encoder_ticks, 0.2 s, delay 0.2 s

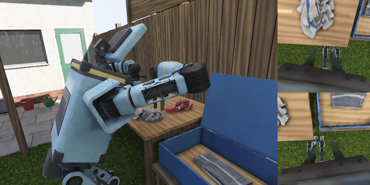R joints 137 40 -98 128 106 -85 76, 367 -142 424, 1 0 -100, 17 -98 1, 45. L joints 131 39 -92 128 105 -89 78, 363 131 426, -1 1 -100, -18 -98 -1, 43. Torso joints 420. Base. Camera -143 -852 776, 46 85 -28, 87 -49 -6
3604,2509,934,3508,3258,1079,2912,45,3543,2486,1004,3499,3248,1031,2940,43,420,0,0,2048

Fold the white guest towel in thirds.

3605,2509,934,3509,3258,1079,2912,45,3543,2486,1005,3499,3248,1031,2941,43,420,-5,68,2049
